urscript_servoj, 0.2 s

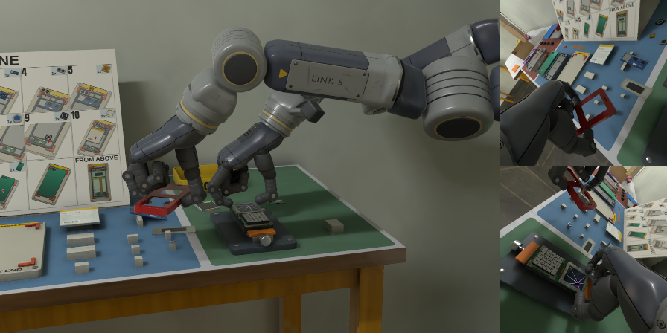R joints 32 65 -77 84 39 -71 41, 602 -114 27, 0 0 -100, 99 13 0, 22, tips 17 22 107, 17 73 108, 6 43 69, -10 41 61, -21 40 55. L joints -28 76 52 37 -36 -66 -25, 725 23 81, 0 0 -100, -93 37 0, 28, tips 16 -17 110, 16 -76 109, 6 -45 63, -10 -43 55, -22 -42 50. Torso joints 489. Camera 704 916 375, -10 -96 -26, -99 11 -1
servoj([0.5586, 1.1356, -1.3378, 1.4664, 0.6876, -1.2334, 0.7212]) # right
rq_move(198) # right
set_thumb([0.017, 0.022, 0.107]) # right
set_index([0.017, 0.073, 0.108]) # right
set_middle([0.006, 0.043, 0.069]) # right
set_ring([-0.010, 0.041, 0.061]) # right
set_little([-0.021, 0.040, 0.055]) # right
servoj([-0.4862, 1.3324, 0.9032, 0.6452, -0.6244, -1.1440, -0.4320]) # left
rq_move(180) # left
set_thumb([0.016, -0.017, 0.110]) # left
set_index([0.016, -0.076, 0.109]) # left
set_middle([0.006, -0.045, 0.063]) # left
set_ring([-0.010, -0.043, 0.055]) # left
set_little([-0.022, -0.042, 0.050]) # left
set_torso([0.489])

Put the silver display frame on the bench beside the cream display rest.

servoj([0.5584, 1.1416, -1.3304, 1.4714, 0.6934, -1.2415, 0.7189]) # right
rq_move(237) # right
set_thumb([0.017, 0.034, 0.103]) # right
set_index([0.019, 0.060, 0.104]) # right
set_middle([0.006, 0.044, 0.067]) # right
set_ring([-0.011, 0.042, 0.060]) # right
set_little([-0.021, 0.041, 0.054]) # right
servoj([-0.4880, 1.3313, 0.9035, 0.6493, -0.6239, -1.1454, -0.4332]) # left
rq_move(220) # left
set_thumb([0.017, -0.028, 0.108]) # left
set_index([0.017, -0.067, 0.107]) # left
set_middle([0.006, -0.044, 0.063]) # left
set_ring([-0.010, -0.043, 0.056]) # left
